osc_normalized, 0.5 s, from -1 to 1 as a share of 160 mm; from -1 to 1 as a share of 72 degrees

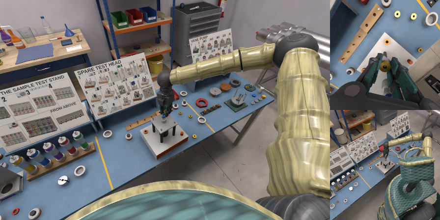R 705 -197 206, 1 -1 -100, -78 -63 0, 23. Head -16 48. Camera 126 -23 886, 64 -19 -74, -28 -96 0

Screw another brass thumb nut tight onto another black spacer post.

[0.000, 0.004, 0.002, 0.000, -0.001, -0.003, 0.38, 0.000, 0.000]
